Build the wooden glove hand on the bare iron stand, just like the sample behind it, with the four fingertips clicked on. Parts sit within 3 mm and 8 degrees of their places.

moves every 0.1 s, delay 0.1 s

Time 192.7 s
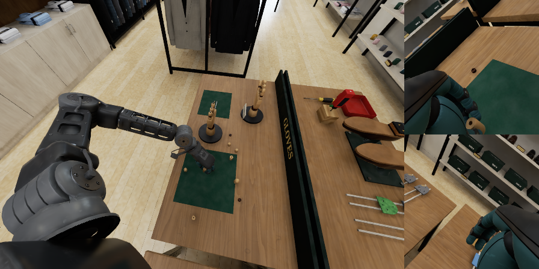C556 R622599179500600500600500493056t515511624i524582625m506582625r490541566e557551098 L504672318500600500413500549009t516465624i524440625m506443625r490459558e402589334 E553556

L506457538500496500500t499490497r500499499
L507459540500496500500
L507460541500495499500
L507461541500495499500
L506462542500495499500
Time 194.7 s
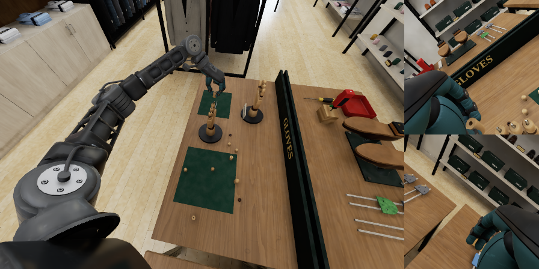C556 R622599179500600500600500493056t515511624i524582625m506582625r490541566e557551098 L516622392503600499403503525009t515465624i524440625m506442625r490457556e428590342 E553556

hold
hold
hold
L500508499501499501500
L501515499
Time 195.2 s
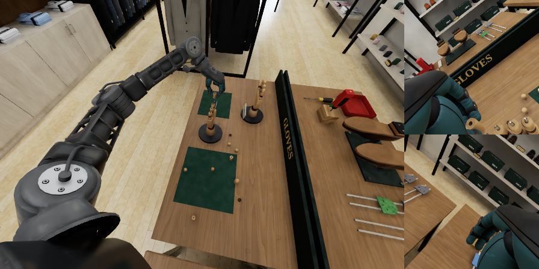C556 R622599179500600500600500493056t515511624i524582625m506582625r490541566e557551098 L516623392503600499403503525009t515465624i524440625m506442625r490457556e428590342 E553556

L501517499
L501513500
L500508500
hold
hold
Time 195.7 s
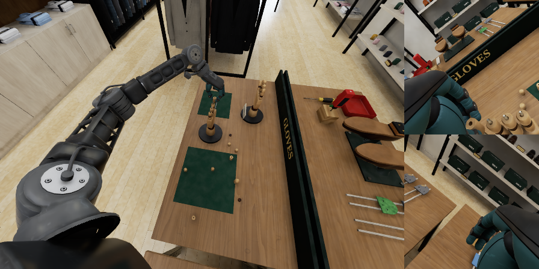C556 R622599179500600500600500493056t515511624i524582625m506582625r490541566e557551098 L516630391502600500403502525009t515465624i524440625m506442625r490456556e427592342 E553556

hold
L500510500
L500522500
L500530500499500501500
L501530500t500492498i499504499m500504499
L501525500t500497500i500501500m500501500
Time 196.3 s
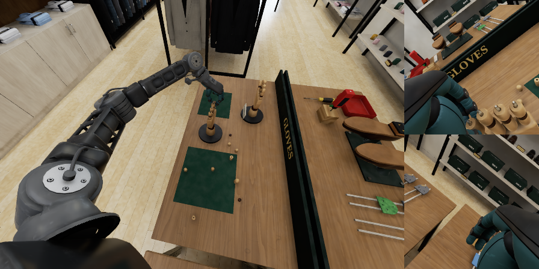C556 R622599179500600500600500493056t515511624i524582625m506582625r490541566e557551098 L516639392502600499403502524009t515465624i524440625m506442625r490456556e428595341 E553556

L500518500t500501500i500499500m500499500
L500509500t500503500i500497500m500497500
L500504500t500505500i500495500m500495500
Lt500508500i500491500m500491500r500502504
Lt500506500i500495500r500503506
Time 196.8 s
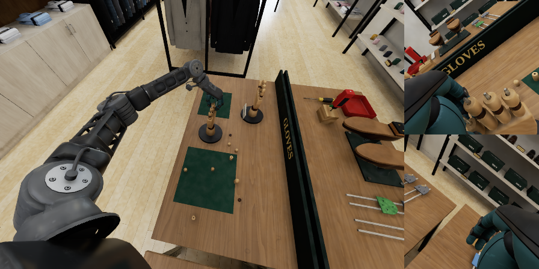C556 R622599179500600500600500493056t515511624i524582625m506582625r490541566e557551098 L516645392502600499403502524018t515469625i524436625m506438625r490457556e429597340 E553556

Li500498500m500496500r500503507
L500498500r500501505
L500488500r500500504
L500476500t501498500
L500463500t501493499i500502500m500502499r500500501
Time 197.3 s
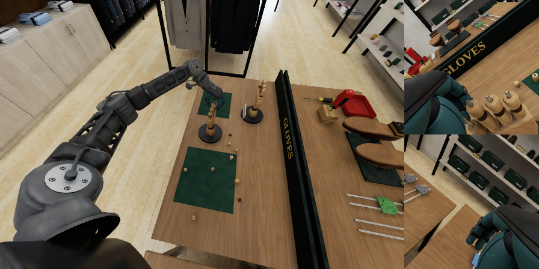C556 R622599179500600500600500493056t515511624i524582625m506582625r490541566e557551098 L516642391502600499403502525027t514474624i524432625m506432625r490460565e429597340 E553556

L500457497t500498500i500503500m500503500r500500501e497484505
L504455486t500494498m500503499r500500499e492483504
L507460473500501500500t500501500i500499500m500499500r500500501
L511476459t500502500i500500501m501500500
L514494450500502500500i500501500m500500501r500500501
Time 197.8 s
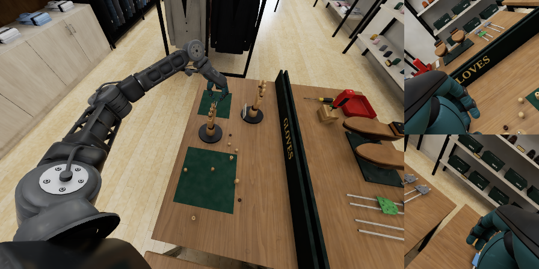C556 R622599179500600500600500493056t515511624i524582625m506582625r490541566e557551098 L518622384502600500403502525020t515469623i524434625m506434625r490460566e425590342 E553556

L515509446t500502501i500501500
L515516447
L515520448499501500500
L515523449499502500500
L515525450
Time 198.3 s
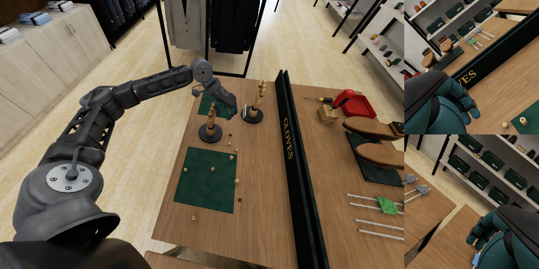C556 R622599179500600500600500493056t515511624i524582625m506582625r490541566e557551098 L526627357501600500404501527022t515472625i524435625m506435626r490460566e419591340 E553556

L514527450500502500500
L514528451500502500500
L514528452500502500500e508511498
L514529452500502500500e510514497
L514529453
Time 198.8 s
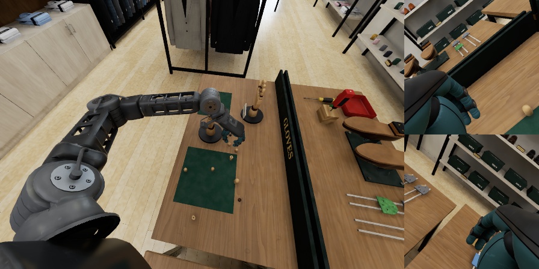C556 R622599179500600500600500493056t515511624i524582625m506582625r490541566e557551098 L533641332501600500405501530022t515472625i524435625m506435626r490460566e421597339 E553556

L513531453500502500500
L513532453
L513532454500502500500
L513533454
L513533455500501500500
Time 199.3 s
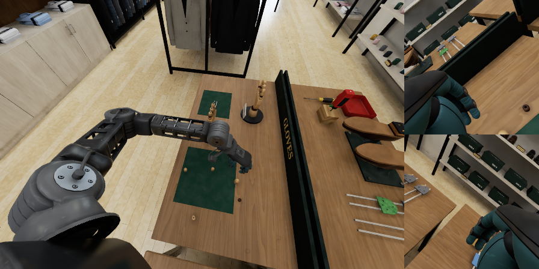C556 R622599179500600500600500493056t515511624i524582625m506582625r490541566e557551098 L540658308501600500406501534022t515472625i524435625m506435626r490460566e428608335 E553556

L513535456500501500500
L512534460500501500500
L510532466500501500500
L506526477
L503520487
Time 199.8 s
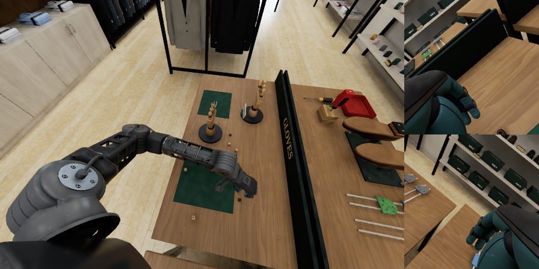C556 R622599179500600500600500493056t515511624i524582625m506582625r490541566e557551098 L546675288500600500406501535022t515472625i524435625m506435626r490460566e438621327 E553556

L501514495
L501510499
hold
L500502500
hold
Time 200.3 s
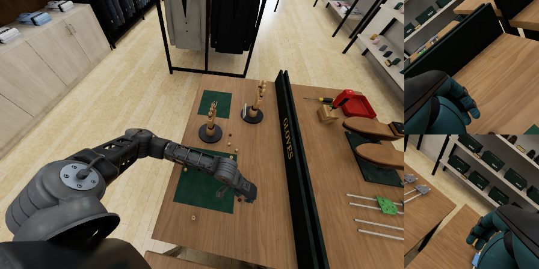C556 R622599179500600500600500493056t515511624i524582625m506582625r490541566e557551098 L546680286501600500406501535022t515472625i524435625m506435626r490460566e439625325 E553556

hold
L500508500500505500500
L499516499500510500500
L498522499500512500500
L498523498500512500500
L499521499500508500500
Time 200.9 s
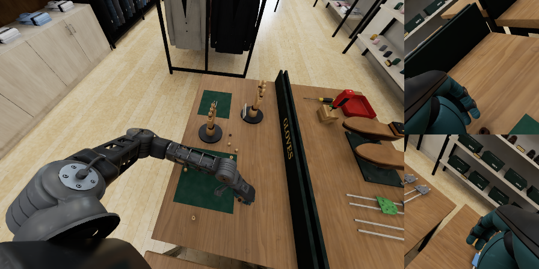C556 R622599179500600500600500493056t515511624i524582625m506582625r490541566e557551098 L545687285501600500412501547022t515472625i524435625m506435626r490460566e440625325 E553556

L500517500
L500510500
hold
hold
Lt500494500i500505500m500505500
L499501499
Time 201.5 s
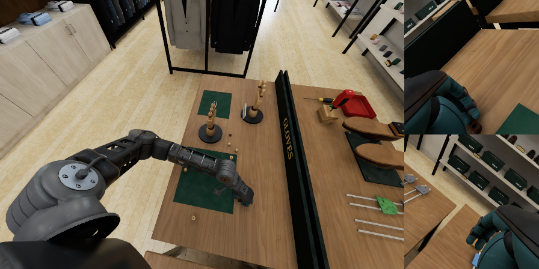C556 R622599179500600500600500493056t515511624i524582625m506582625r490541566e557551098 L546692285501600500414501551022t515472625i524435625m506435626r490460566e442626324 E553556

Lt500494500i500506500m500506500
Lt500493500i500506500m500506500
Lt500493500i500506500m500506500
Lt500494499i500506499m500506499
Lt501492498i499502499m500502499r500500499
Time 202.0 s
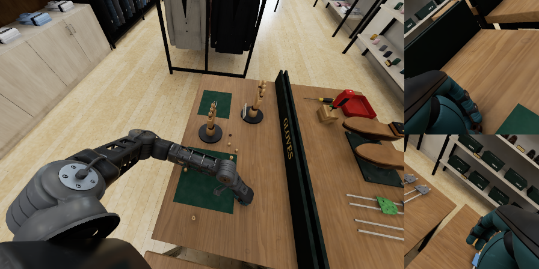C556 R622599179500600500600500493056t515511624i524582625m506582625r490541566e557551098 L545692285500600500414501551010t515468626i524442626m506443626r490460566e442626324 E553556

Lt501487496i498504498m500503498r500500497
Lt502482493i498506497m500505496
Lt502483494i498508497r500500497
Lr500500497
Lt502486495r500500497
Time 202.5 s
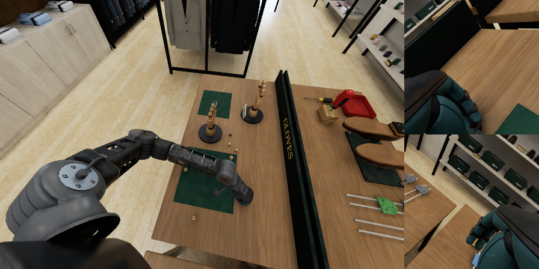C556 R622599179500600500600500493056t515511624i524582625m506582625r490541566e557551098 L545692285500600500414501551006t515464624i524443625m506444625r490460563e442626324 E553556

L500499500r500500497
L500491501
L499479504r500499497
L496467514500498499500
L493460525500497499500
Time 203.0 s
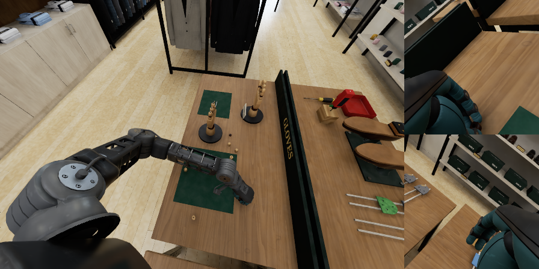C556 R622599179500600500600500493056t515511624i524582625m506582625r490541566e557551098 L545688286501600500414501551006t515464624i524442626m506443625r490459559e441624325 E553556

L490459535500496500500r500499498
L489460541500496500500
L488462544499495500500
L487464546499495500500
L486466548500494500500
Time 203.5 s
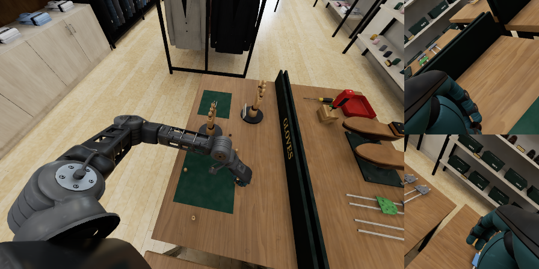C556 R622599179500600501600500493056t515511624i524582625m506582625r490541566e557551098 L541668303502600500411502545006t515464624i524442626m506443625r490458556e432613333 E553556

L486468548500494499500
L487469549500494499500e481473509
L486470550500494500500
L486470551500494500500
L486471550499494500500
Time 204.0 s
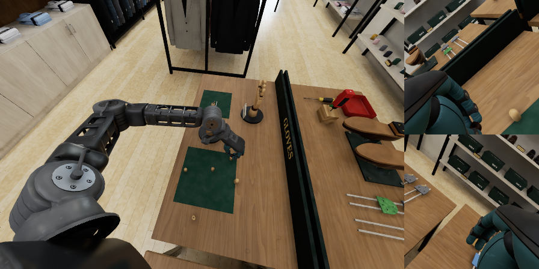C556 R622599179500600501600500493056t515511624i524582625m506582625r490541566e557551098 L534652328503600500407503536006t515464624i524442626m506443625r490458556e422599338 E553556

L486472550499494500500
L486471551500494499500
L486472551500494499500
L486474551500495500500
L486475552500495500500
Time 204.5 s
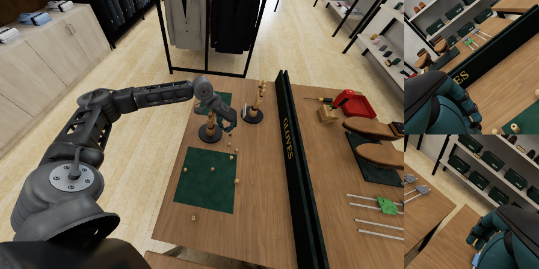C556 R622599179500600501600500493056t515511624i524582625m506582625r490541566e557551098 L527637354504600499403504525006t515464624i524442626m506443625r490458556e416591339 E553556

L486475552500495500500
L485476552500495500500
L486479551500496500500
L487484545501496500500e512494505
L490491537501497500500t503486496i498509497r500499500
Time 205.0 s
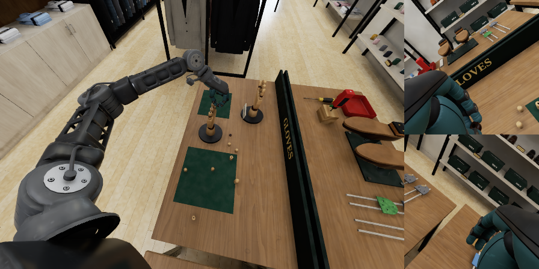C556 R622599179500600500600500493056t515511624i524582625m506582625r490541566e557551098 L519625380504600499402504517006t515464624i524442626m506443625r490458556e420589341 E553556

L493500524
L497508511
L500510503
L500510501
hold
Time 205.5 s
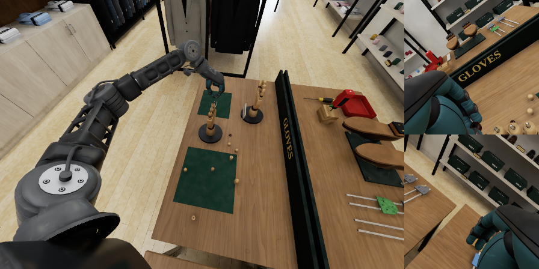C556 R622599179500600500600500493056t515511624i524582625m506582625r490541566e557551098 L516625391504600500401504515007t515464625i524443626m506443625r490457556e423588342 E553556

hold
hold
L500507500500502499500
L500514500499505499500
L501516499
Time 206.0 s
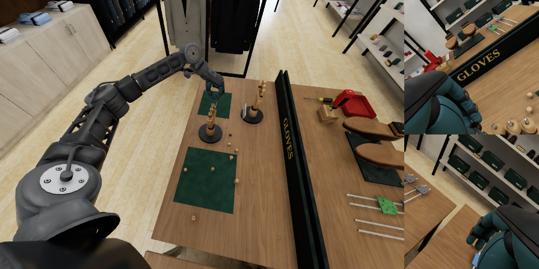C556 R622599179500600500600500493056t515511624i524582625m506582625r490541566e557551098 L516628392505600500401505516007t515464625i524443626m506443625r490457556e423589342 E553556

L501513499
L500508500
hold
hold
hold
L500510500
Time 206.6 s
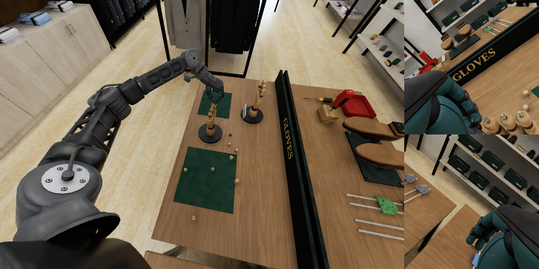C556 R622599179500600500600500493056t515511624i524582625m506582625r490541566e557551098 L516632391505600499402505519007t515464625i524443626m506443625r490457556e424591341 E553556

L500519500t502489497i499507498m500504499
L500522500t501496499i500502499m500501499
L500516500t500501500i500499500m500499500
L500509500t500503500i499497500m500497500
Lt500505500i500495500m500495500
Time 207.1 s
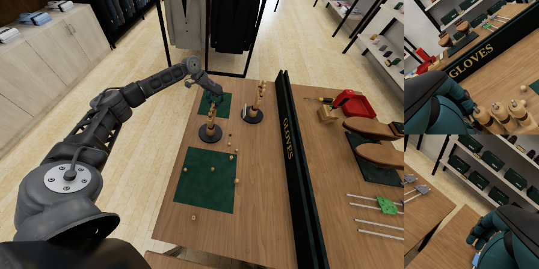C556 R622599179500600500600500493056t515511624i524582625m506582625r490541566e557551098 L516640391505600499402505519009t515466625i524441626m506442625r490457556e425594341 E553556

Lt500510500i500489500m500489500r500502504
Lt500507500i500492500m500492500r500501505
Lr500501505
Lr500501505
L500492500r500501505
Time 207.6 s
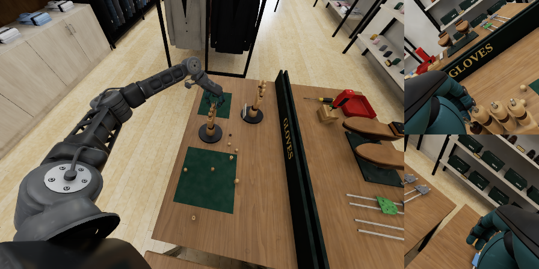C556 R622599179500600500600500493056t515511624i524582625m506582625r490541566e557551098 L516640391505600499402505519028t515474625i524432626m506432625r490458561e425594341 E553556

L500480500i500501499r500501504
L499468492500502500500
L496463481500504501500
L492470465500507501500
L490484452500509500500
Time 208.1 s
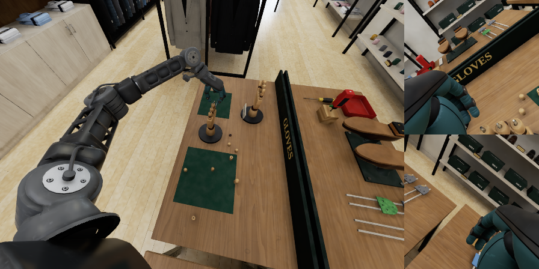C556 R622599179500600500600500493056t515511624i524582625m506582625r490541566e557551098 L515628386504600499403504523028t515475625i524433625m506432625r490460566e422591341 E553556

L489498443500511500500e466482493
L489505441500511500500e468480492
L489509442500512500500e473481492
L489513443499513500500e479482493
L489515444499514501500
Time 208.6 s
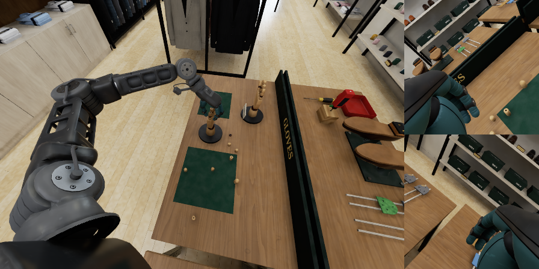C556 R622599179500600501600500493056t515511624i524582625m506582625r490541566e557551098 L510628358504600499409504541028t515475625i524433625m506432625r490460566e406582338 E553556

L489517444500514501500
L489519444500514500500
L490520445500514500500
L490522447500515500500
L490523447500515501500
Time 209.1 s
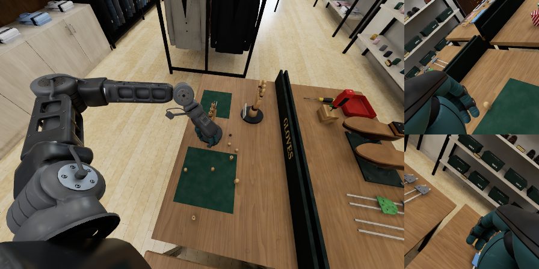C556 R622599179500600500600500493056t515511624i524582625m506582625r490541566e557551098 L504637329502600499422502562028t515475625i524433625m506432625r490460566e400575335 E553556

L490525447500515501500
L490526447500514500500
L490527448500514500500
L490528448500514501500
L491529449500513501500
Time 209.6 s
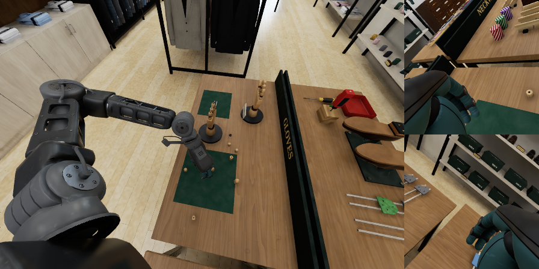C556 R622599179500600500600500493056t515511624i524582625m506582625r490541566e557551098 L499650302501600499440502580028t515475625i524433625m506432625r490460566e400579335 E553556

L491530450501513500500
L491531451501512500500
L491533451500511500500
L491534455500510501500
L492533460500509501500
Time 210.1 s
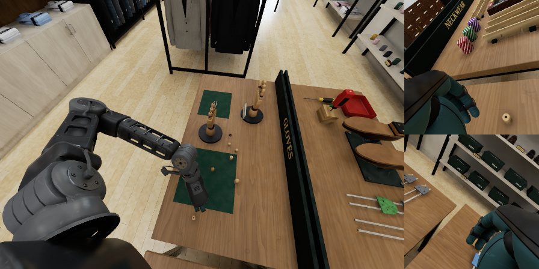C556 R622599179500600500600500493056t515511624i524582625m506582625r490541566e557551098 L494666277501600499459501591028t515475625i524433625m506432625r490460566e406595334 E553556

L494528471500506500500
L497523482500504500500
L498516492
L500512497500501500500
L500507500
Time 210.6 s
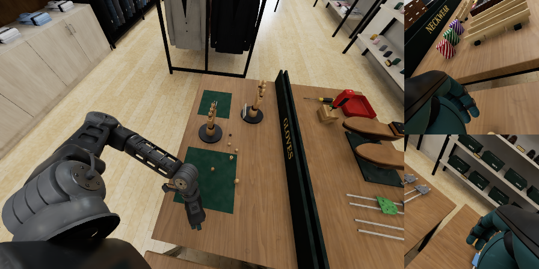C556 R622599179500600500600500493056t515511624i524582625m506582625r490541566e557551098 L492678266500600500467500594028t515475625i524433625m506432625r490460566e410608330 E553556

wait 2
L500500500
hold
L499507500
L498517501
L497524501
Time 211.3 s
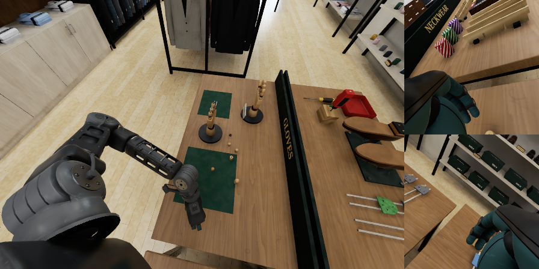C556 R622599179500600500600500493056t515511624i524582625m506582625r490541566e557551098 L492680266500600500467500594028t515475625i524433625m506432625r490460566e410609329 E553556

L498524500501500500500t500496499m500502500
L499520500t500493499i500503500m500505500
L500515500
L500509500t500496500i500503500m500505500
Lt500497500i500503500m500505500
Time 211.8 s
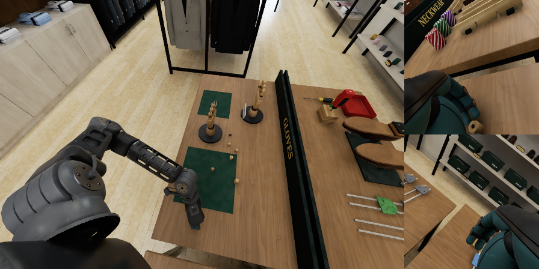C556 R622599179500600500600500493056t515511624i524582625m506582625r490541566e557551098 L491691266500600500467500594019t515469624i524435625m506436625r490460566e411613327 E553556

Li500503500m500505500
Lt500497500i500503500m500505500
Lt500496500i500503500m500505500
Lt500501500i500504500m500501500
Lt500499499i500499500m500501499
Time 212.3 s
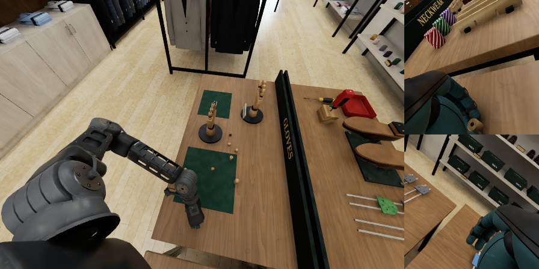C556 R622599179500600500600500493056t515511624i524582625m506582625r490541566e557551098 L491692266500600500467500594012t515467625i524438625m506442626r490460566e411613327 E553556

Lt501492498i499501499m500504498r500500499
Lt502485496i499504499m499507497r500500497
Lt502482494i499507498m499509496
Li499508497r500500497
L501492501t501485495i498510497m500507497r500500497
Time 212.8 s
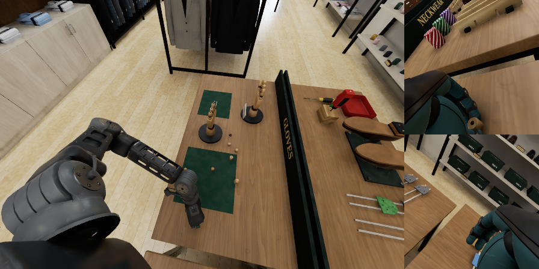C556 R622599179500600500600500493056t515511624i524582625m506582625r490541566e557551098 L491692266500600500467500594008t516464624i524438625m506445625r490460563e411613327 E553556

L501482503500499500500t501488496i498512496m500502500
L503470513500497500500r500500497
L504463526499494500500
L507460538499492500500t501487496i497513496r500499497
L508462544500492500500
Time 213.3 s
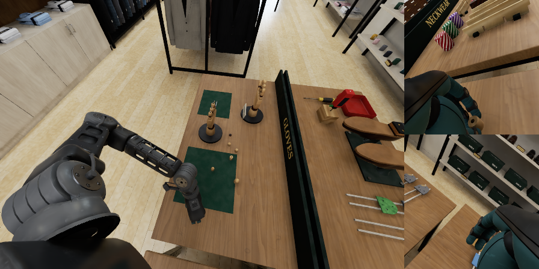C556 R622599179500600500600500493056t515511624i524582625m506582625r490541566e557551098 L492681271500600500463500593005t515462623i525438625m506448624r490460559e409606330 E553556

L510464547500491499500
L510466549500490499500t502486495r500499498
L510469551500489500500
L510470552499489500500
L511471552499488500500
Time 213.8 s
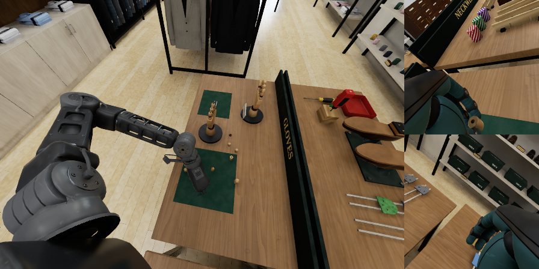C556 R622599179500600501600500493056t515511624i524582625m506582625r490541566e557551098 L497663295501600500448500585005t514462624i524438626m505448624r490458556e403589335 E553556

L511471553500488500500
L511472553500488499500
L510473553500488499500
L510474553500487500500
L510475554500487500500
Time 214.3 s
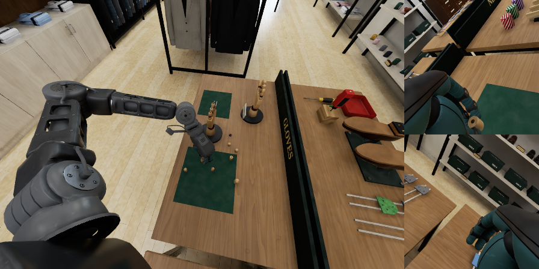C556 R622599179500600501600500493056t515511624i524582625m506582625r490541566e557551098 L502648322502600499431502573005t514462624i524438626m505448624r490458556e401580335 E553556

L511475554500488500500i497514495r500499500
L511475554500488500500
L512476554500488500500
L511476555500489499500e516509506
L511477554500489499500t503486495m501501500e520509507
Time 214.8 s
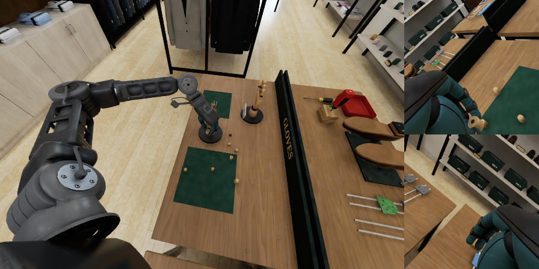C556 R622599179500600500600500493056t515511624i524582625m506582625r490541566e557551098 L508636350502600499417502556005t514462624i524438626m505448624r490457556e405583337 E553556

L511477555500490500500e525509508
L511479555500490500500e531511509
L512480555500491500500
L510485550501492500500
L509491543501494500500
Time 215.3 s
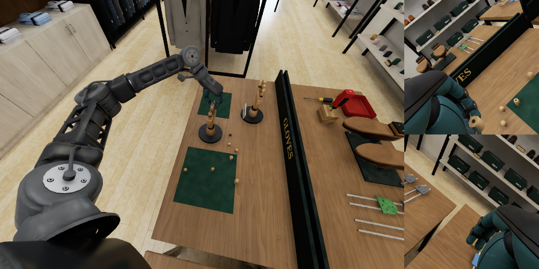C556 R622599179500600500600500493056t515511624i524582625m506582625r490541566e557551098 L514624378503600499408503540005t515462624i524438626m507448625r490457556e420588341 E553556

L506499530501496500500
L504506516
L501509506
L500510501
L500507500
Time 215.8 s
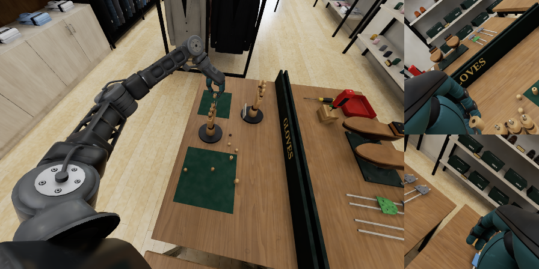C556 R622599179500600500600500493056t515511624i524582625m506582625r490541566e557551098 L516624392503600499406503534005t515462624i524438626m506448625r490457556e431589343 E553556

hold
L500501500
hold
hold
L500502501499500500500
L500506502498500499500i497515494m499500500
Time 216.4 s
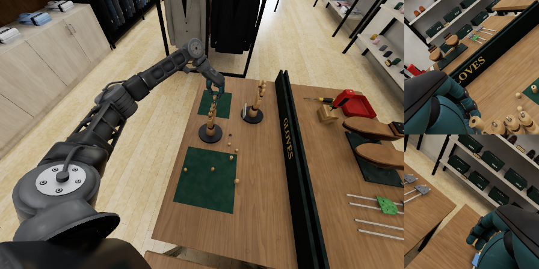C556 R622599179500600500600500493056t515511624i524582625m506582625r490541566e557551098 L516626392503600500406503534005t515462624i524438626m506448624r490457556e430590343 E553556

L501509503498500499500
L500511502498500499500
L500511501
L500512500
L500508500
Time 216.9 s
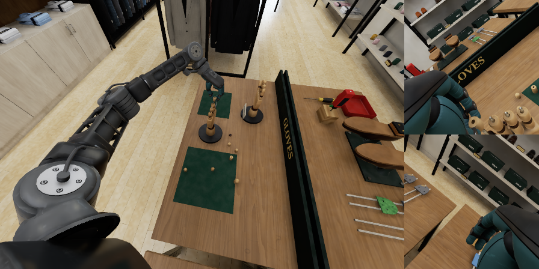C556 R622599179500600500600500493056t515511624i524582625m506582625r490541566e557551098 L516630393504600497406505534005t514463624i523438625m505447625r490457556e432592342 E553556

hold
hold
L500510500t504488496i498512496
L500518499t502494498i499506498
L499516498t500501500i500499500m500499500
